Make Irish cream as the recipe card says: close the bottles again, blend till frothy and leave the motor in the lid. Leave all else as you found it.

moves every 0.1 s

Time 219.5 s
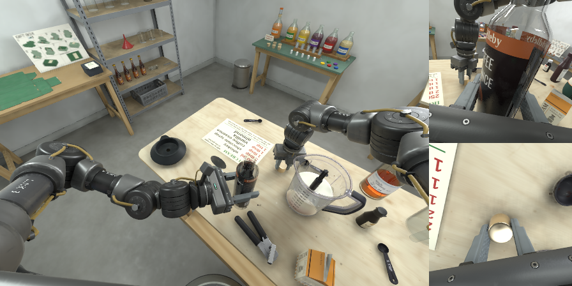C549 R575670359500600499600500491034e600570312 L530618312595517528528500404055e404597313 E505549

hold
R500499500 L501499500
R500494500 L506499505
R499486500 L514499512
R499474500500496500500 L526498522
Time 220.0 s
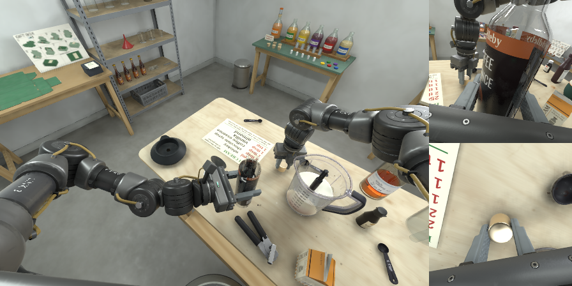C548 R575667359500600499600500491034e601568312 L533618314595517528528500404055e407596315 E505549

R498463500500490500500 L536498531
R495450501500478500500 L542498536
R490441501500468501500 L541499535e540486517
R486437500499463500500e499450503 L531499527499499501500
R485436498499460500500e493449501 L520499518
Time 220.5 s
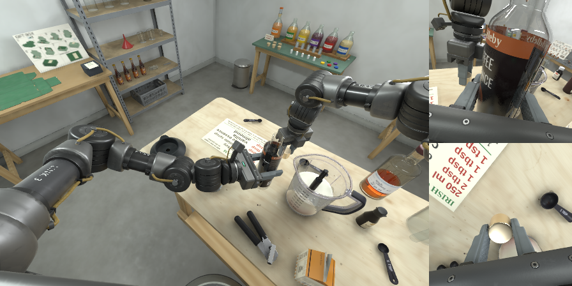C549 R571642359499600500595501531034e603550312 L551619330595517527528500404055e424590322 E505549

R484434497499457500500e490442498 L509498508
R485435494499455500500e490442494
R487435492500453500500e492444490
R490437488500450501500e495447486
R492440484499448501500e497451483
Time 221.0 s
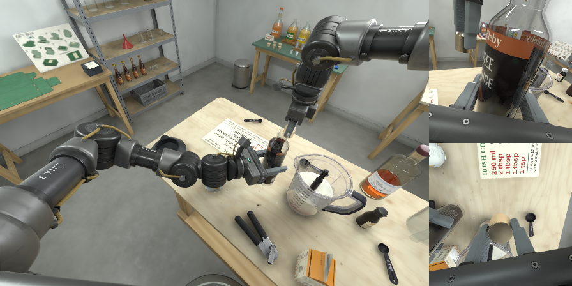C549 R565609356500600500543500590034e600521309 L554618332594517528529499404055e428590323 E505549

R494442481499447500500
R493445475500447500500
R492447470500447500500
R487449465499448500500
R481453463499451500500
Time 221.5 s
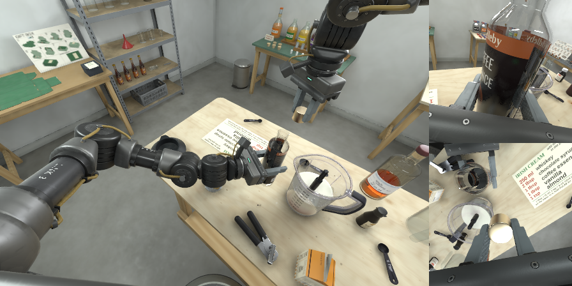C549 R561582344500600500453500588034e600499297 L554618332594517528528500404055e427590323 E505549

R470461464499456501500
R464472468499463501500
R469490479499475500500
R480504490500485500500
R491508497500493500500 L500499501
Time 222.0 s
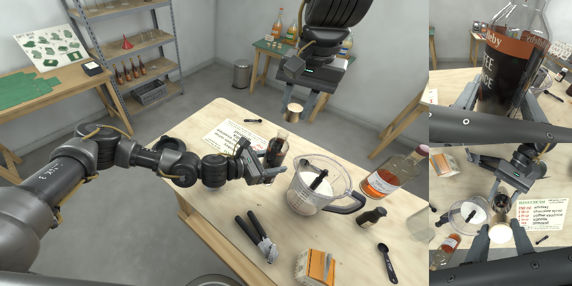C548 R548571331501600499413501550034e596489292 L554618332594517528529500404055e428590323 E505549

hold
R501501500
hold
hold
hold
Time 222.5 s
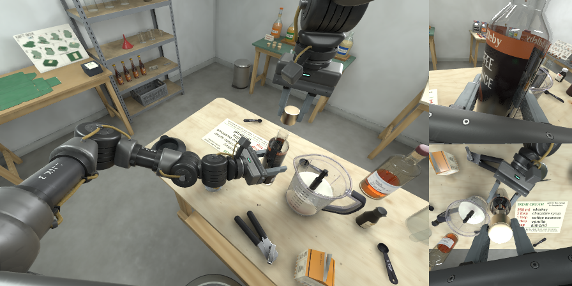C548 R547572330501600499412501548034e595490292 L554618332594518528529500404055e427590323 E505549

hold
R499500500 L498499500
hold
hold
hold
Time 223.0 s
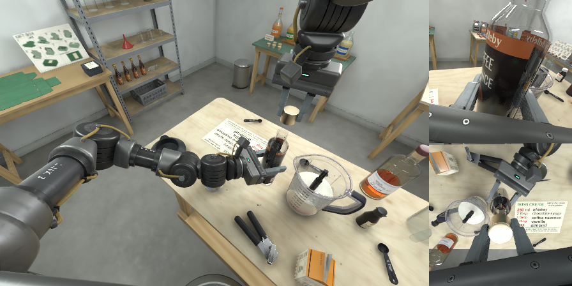C549 R547572330501600499412501548034e594490292 L553618332594518528529499404055e427590323 E505549

R500507499
R500514499500500501500
R500520499
R500520500
R500515500
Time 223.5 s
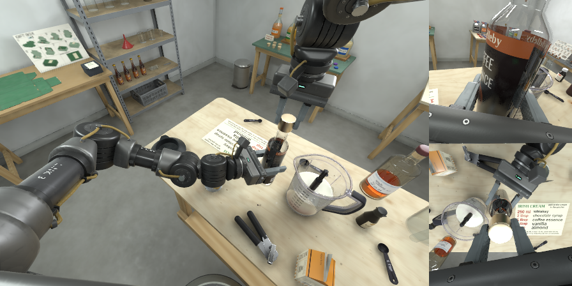C549 R547579330500600499412500548034e596494295 L553618332594518528529499404055e427590323 E505549

R499508499
R499503498
R499501498
hold
hold
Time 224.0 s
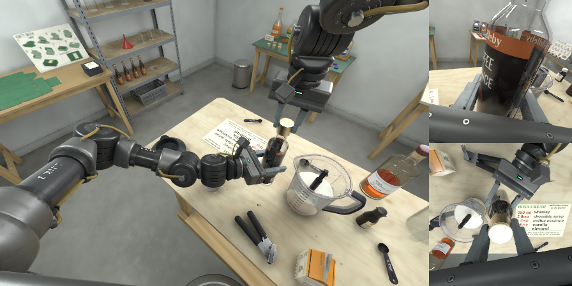C548 R547582330500600499412500548034e597495296 L553618332594517528529500404055e427590323 E505549

hold
hold
R500500500
R500501500
R500503499
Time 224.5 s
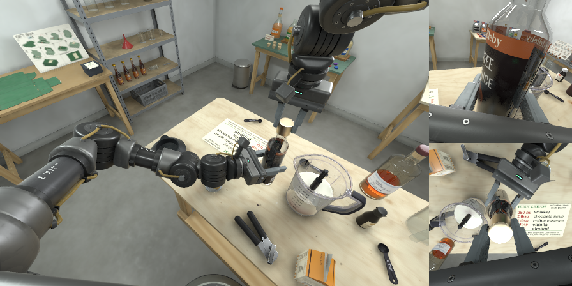C549 R547582331500600499412500548034e597495296 L553618332594518528529500404055e427590323 E505549

R500505499
R500506499
R500506500e498501501
R499506500
R499505499500500500500
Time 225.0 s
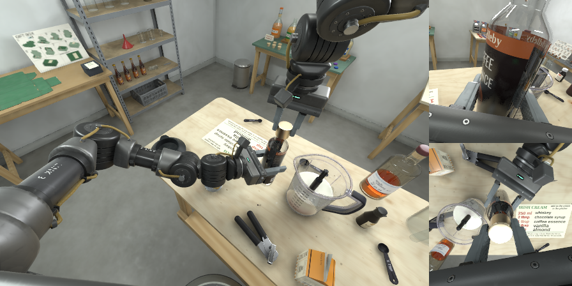C549 R547585331500600499412500548034e596496297 L553618332594518528529499404055e427589323 E505549

hold
R500501499
hold
hold
hold
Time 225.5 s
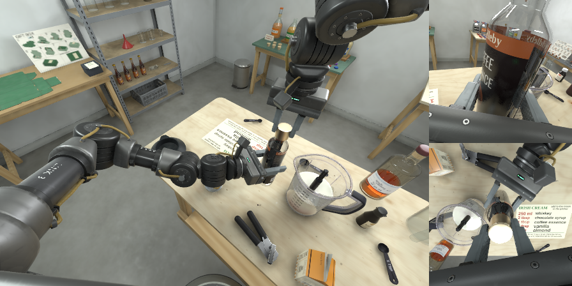C549 R547586330500600499412500548034e596497297 L553618332594518528529500404055e427589323 E505549

hold
R500501499
R500504499
R500508499
R499510499500503500500
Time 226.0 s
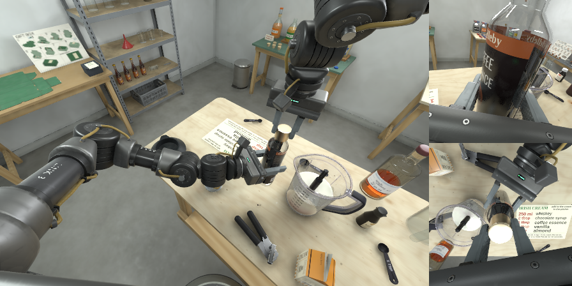C549 R547587330500600499412500548034e596498298 L553618332594518528529500404055e427589323 E505549

R499507500500519500500
R499503499500538500500
R500502499500550500500
R500502499500552500500
R500502499500551500500e502506503
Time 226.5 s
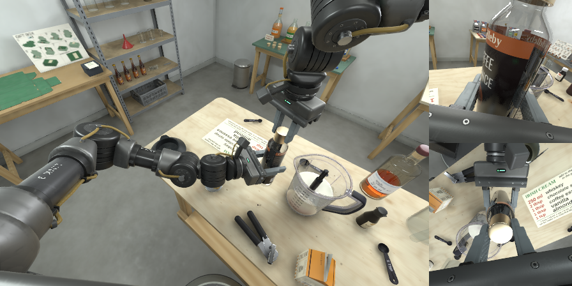C549 R547589330500600499456501590034e598501300 L553619332594518528528500404055e427590323 E505549

R500502499500547500500
R499502499500537500500
R499502500500524500500
R500502500500512500500
hold
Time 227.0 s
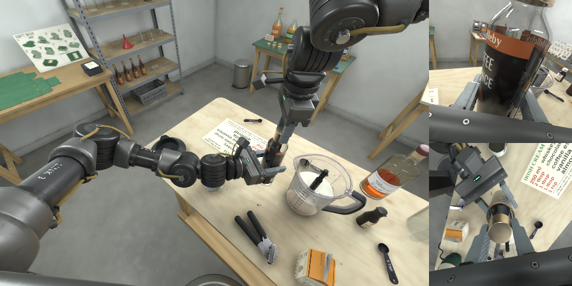C549 R547589330500600499509501600034e598503301 L553619332594517528529499404055e427590323 E505549

hold
hold
R500502499500501500515
hold
hold
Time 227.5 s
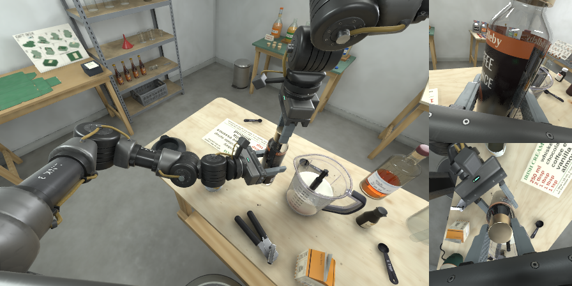C549 R547589330500600498510502599040e598503301 L554618332594517528528499404055e427590323 E505549

hold
hold
hold
R499499499501497500500
R499499499501491500500
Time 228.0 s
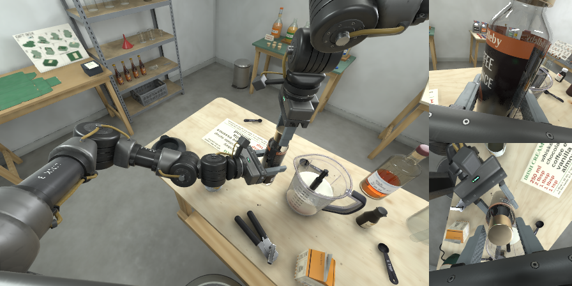C549 R547590330500600499509501600049e598503301 L553618332594517528529500404055e427589323 E505549

R499499500500480501500
R500499500500467501500
R500499499500457500500
R500500499500452500500e496492497
R499500499500452500500
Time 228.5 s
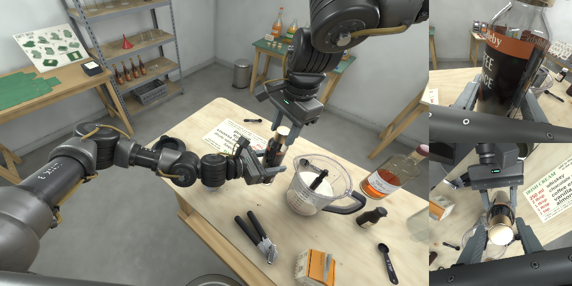C549 R546590330500600499452501588049e597501300 L553618332594518528529500404055e427589323 E505549

R500500499500453501500
R500499499500460501500
R500499499500472500500
R500500499500484500500
hold
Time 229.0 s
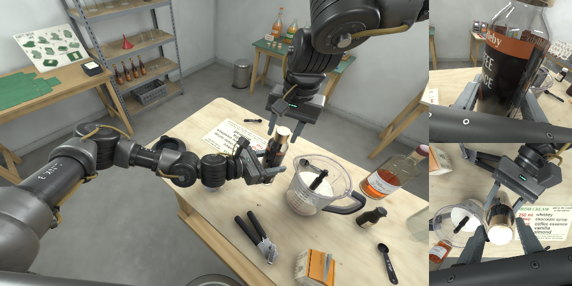C549 R546590330500600499411500545049e596499299 L553618332594518528529500404055e427590323 E505549

hold
hold
R500499500500500500492
hold
hold
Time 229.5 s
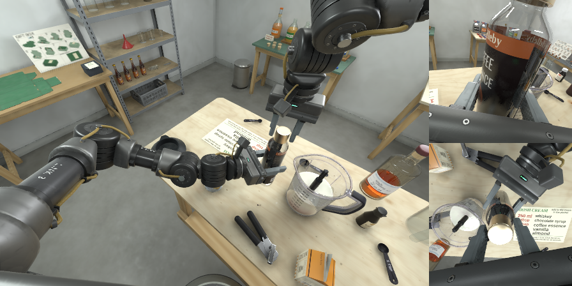C549 R547590331500600499410500544041e597499299 L553618332594518528529500404055e427590323 E505549

R499500499500500500492
hold
R499500499500500500492
hold
R500500499500500500492
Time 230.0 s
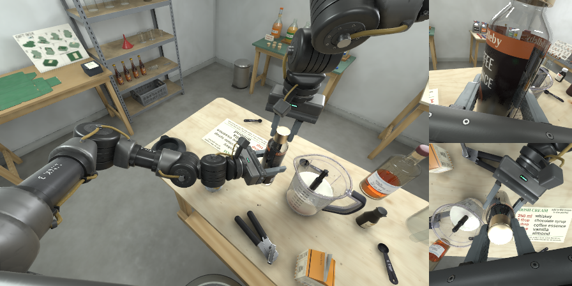C549 R547590330500600499410500544034e597499299 L553618332594517528529500404055e427590323 E505549

hold
hold
hold
hold
hold
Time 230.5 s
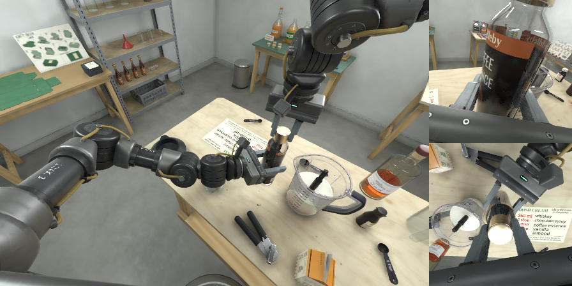C549 R547590330500600499410500544034e597499299 L553619332594517528529500404055e427590323 E505549

R500500498
hold
hold
hold
R500500499500507500500
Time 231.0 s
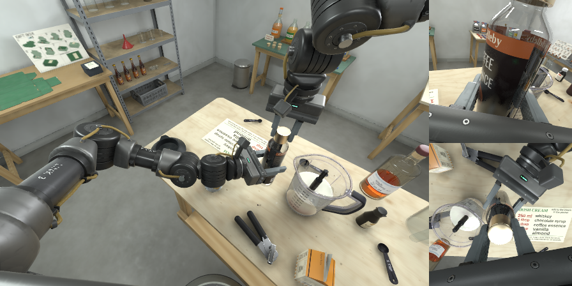C549 R547590330500600499410500544034e597499299 L553618332594517528528500404055e427590323 E505549

R500500499500516500500
R500500499500529499500
R500500499499541499500e500503502
R500500499499548500500
R500500499500551500500
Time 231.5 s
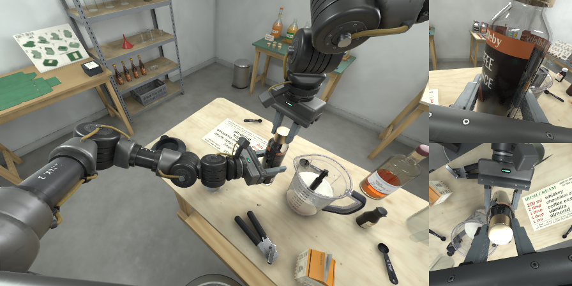C549 R547590330500600499446501584034e598501300 L553618332594517528528500404055e427590323 E505549

R500500499500553499500
R500501499500554499500
R499501499500553499500e500502501
R499500499500553500500e498495497
R499500499500552499500
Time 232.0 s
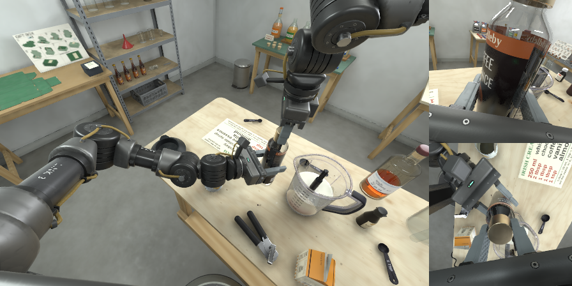C549 R547590330500600499536501593034e598502300 L553618332594517528528500404055e427590323 E505549

R500499499500553499500
R500500499500553499500e501503502
R501501500500553500500e499495498
R500501500500553499500
R500500499500553499500
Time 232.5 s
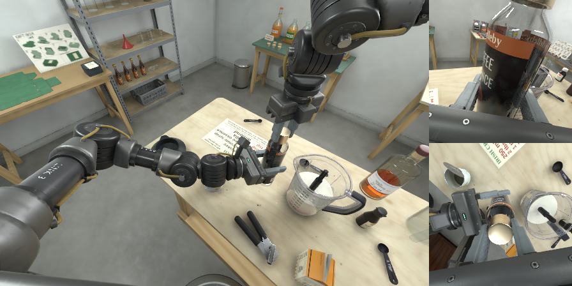C549 R547590330500600499596501527034e598503300 L553619332594518528529500404055e427589323 E505549

R499500499500553499500e501505502
R500500499500553499500e498497498
R500500499500553499500e497495498
R500500499500552499500
R500500499500553499500
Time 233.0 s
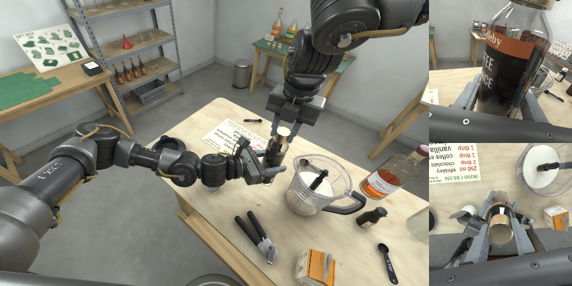C549 R547590330500600499579500439034e598503301 L554618332594518528528500404055e427589323 E505549

R500501500500553499500e499500500
R500500500500553499500e496495498
R500500499500553499500
R500500499500553499500e501503502
R500500499500553499500e500502501
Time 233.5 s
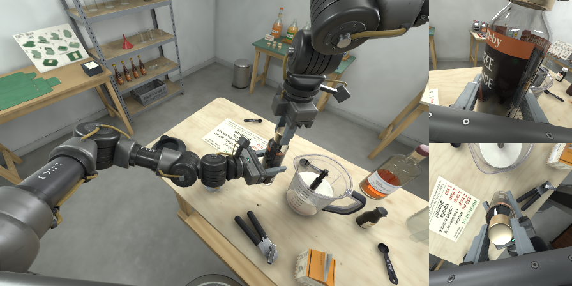C549 R547590330500600499499499400034e599504301 L554618332594518528528500404055e427589323 E505549

R501500499500553499500e497496498
R500500499500552499500
R500500499500552499500e500501501
R500500499500548499500
R500500499500538499500
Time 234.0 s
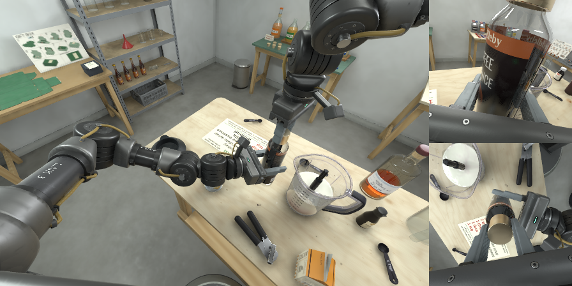C549 R547590330500600499422499437034e599504301 L554618332595517526527500404055e427589323 E505549

R501500499500526500500
R500500500500516500500
hold
L500498500501495499500
L499498500
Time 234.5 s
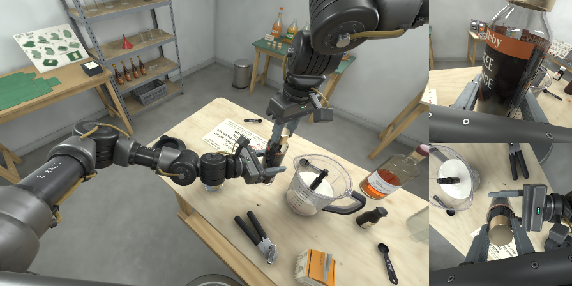C549 R547590330500600499410499456034e599505301 L553618332595518527527499404055e427589323 E505549

hold
hold
R500500500500506500500
R500499500500509500500
R500499500500511500500
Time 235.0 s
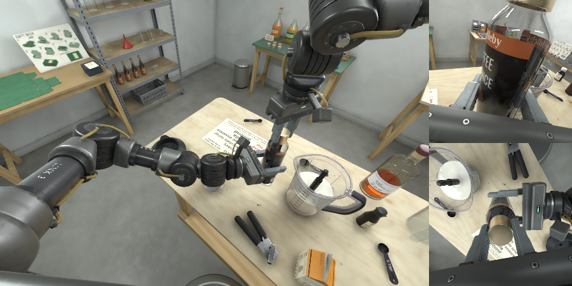C549 R547590330500600499409500459034e599505302 L553618332595518527528499404055e427589323 E505549

R500499500500511500500
hold
hold
hold
L499499500500498500531
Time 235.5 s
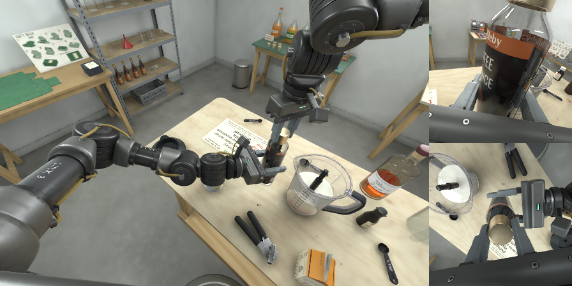C549 R547590330500600499406499465034e599505302 L553618332595518526527500404055e427589323 E505549

hold
hold
L500501499
R499497499
hold
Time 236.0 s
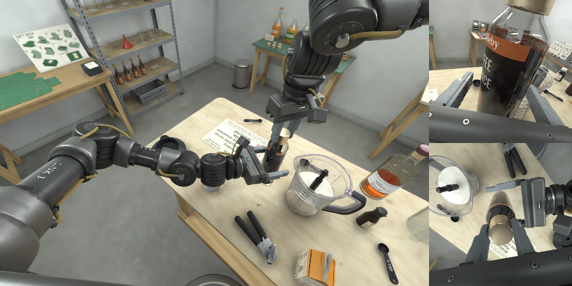C549 R547591330500600499405500469034e599506302 L553618332594518528528499404086e427589323 E505549

L496500499
L490498497
L478496493
L465493489
R499498499500497500500 L453492488
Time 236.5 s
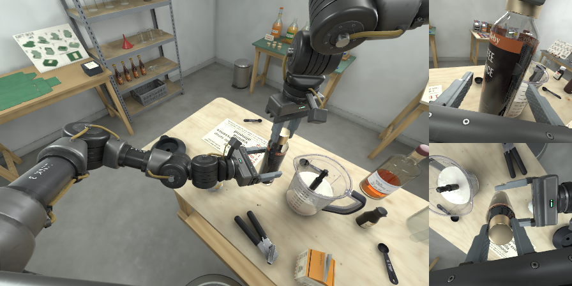C549 R547591330500600499405499468034e599506302 L545617330594518528529500404086e418589322 E505549

R498499499500491500500 L446492489
R498501499500479500500e496495498 L443495494e446488484
R498502500500466500500 L444499501e447485482
R498503500501456500500 L452500505e456485483
R498504500501451500500 L466500504
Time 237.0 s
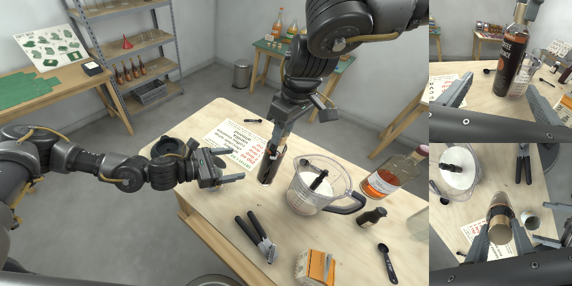C549 R546592330500600499428499431034e598504302 L518615328594518528529500404086e393583314 E505549

R498504500500449500500 L482500502
R498504500500448500500 L494500500
R499504500500448501500e495495499
R499504500500449501500e495494498 L500500499
R498503500500448500500
